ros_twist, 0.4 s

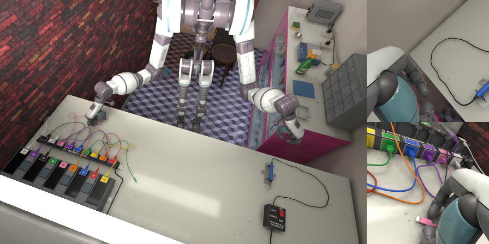R 479 -660 -1, 13 2 -99, 66 -75 8, 6, tips 24 39 133, 26 77 135, 8 54 93. L 621 483 200, 0 1 -100, -50 -87 -1, 3, tips 24 -41 133, 27 -75 135, 9 -55 93. Base. Camera 1072 -109 1102, -50 2 -86, -4 100 5

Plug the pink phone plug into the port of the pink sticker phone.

right_twist: {linear: {x: 0.000, y: 0.000, z: -0.003}, angular: {x: 0.00, y: 0.00, z: 0.00}}
right_gripper: {position: 0.000}
right_thumb: {thumb_x: 0.000, thumb_y: 0.013, thumb_z: 0.000}
right_index: {index_x: 0.004, index_y: -0.018, index_z: 0.000}
right_middle: {middle_x: 0.000, middle_y: 0.000, middle_z: 0.000}
left_twist: {linear: {x: 0.000, y: 0.000, z: 0.000}, angular: {x: 0.00, y: 0.00, z: 0.00}}
left_gripper: {position: 0.003}
left_thumb: {thumb_x: 0.000, thumb_y: 0.000, thumb_z: 0.000}
left_index: {index_x: 0.000, index_y: 0.000, index_z: 0.000}
left_middle: {middle_x: 0.000, middle_y: 0.000, middle_z: 0.000}
cmd_vel: {linear: {x: 0.000, y: 0.000}, angular: {z: 0.000}}
